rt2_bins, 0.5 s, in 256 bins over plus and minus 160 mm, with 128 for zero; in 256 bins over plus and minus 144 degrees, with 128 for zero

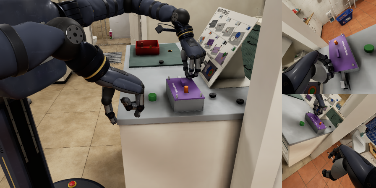R 451 -107 1006, 0 0 -100, 69 72 0, 27, tips 15 17 124, 15 75 125, 6 43 74, -10 41 66, -21 39 59. L 524 323 950, 0 1 -100, -68 73 1, 14, tips 16 -31 124, 24 -61 125, 6 -59 125, -10 -42 56, -22 -40 52. Base. Camera 656 -509 1286, -34 83 -45, 93 36 -4

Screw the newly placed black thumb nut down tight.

0 128 128 128 128 128 128 184 128 128 128 128 128 128 128 128 128 128 128 128 128 128 128 128 128 128 128 128 108 255 128 128 128 128 128 128 128 128 128 128 127 127 128 127 127 128 128 128
